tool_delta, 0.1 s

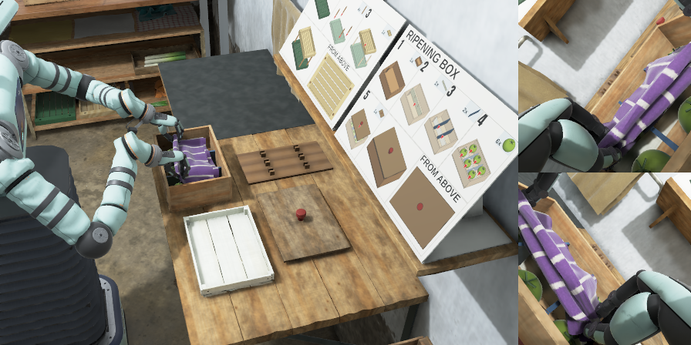R -232 1051 1287, 25 97 7, 88 -26 40, 1, tips 15 26 104, 18 40 105, 3 39 105. L -271 1051 1465, 25 97 7, -96 25 -13, 2, tips 13 -31 104, 17 -46 105, 3 -45 107. Base. Camera 1149, 0 63 78, 100 0 0

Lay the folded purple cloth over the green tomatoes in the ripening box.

R500500500500500500499t500519493i498486493m501495497 L499500500500500500514t497511501i500496501m500496500 B500500500
